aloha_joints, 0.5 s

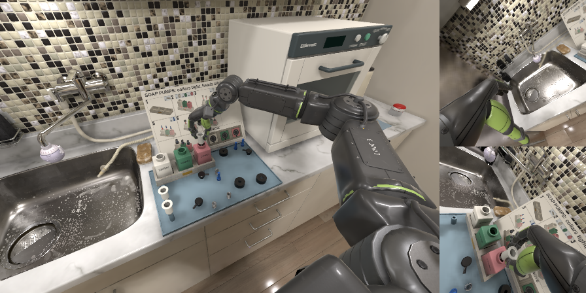R joints 91 50 -89 87 90 -54 0, 586 -220 1007, 2 -1 -100, 80 59 1, 16, tips 15 32 124, 24 63 125, 6 62 126, -10 43 56, -22 42 51. L joints 11 107 31 102 105 -91 20, 364 422 1268, 0 0 -100, -100 0 0, 96, tips 15 12 123, 21 -106 124, 4 -106 125, -13 -107 122, -28 -104 102. Torso joints 428. Base. Head -28 41. Camera 97 -38 1405, 66 -35 -66, -47 -88 0
[0.188, 1.859, 0.546, 1.786, 1.839, -1.584, 0.357, 1.00, 0.015, 0.012, 0.123, 0.021, -0.106, 0.124, 0.004, -0.106, 0.125, -0.013, -0.107, 0.122, -0.028, -0.104, 0.102, 1.595, 0.880, -1.556, 1.514, 1.568, -0.947, -0.001, 0.17, 0.015, 0.032, 0.124, 0.024, 0.063, 0.125, 0.006, 0.062, 0.126, -0.010, 0.043, 0.056, -0.022, 0.042, 0.051, 0.428, 0.000, 0.000, 0.000, -0.489, 0.717]

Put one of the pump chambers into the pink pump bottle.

[0.188, 1.858, 0.545, 1.788, 1.837, -1.583, 0.358, 1.00, 0.015, 0.012, 0.123, 0.021, -0.106, 0.124, 0.004, -0.106, 0.125, -0.013, -0.107, 0.122, -0.028, -0.104, 0.102, 1.570, 0.900, -1.601, 1.553, 1.513, -0.855, 0.026, 0.01, 0.015, 0.039, 0.123, 0.023, 0.059, 0.124, 0.006, 0.057, 0.124, -0.010, 0.044, 0.056, -0.022, 0.042, 0.051, 0.429, 0.000, 0.000, 0.000, -0.489, 0.717]
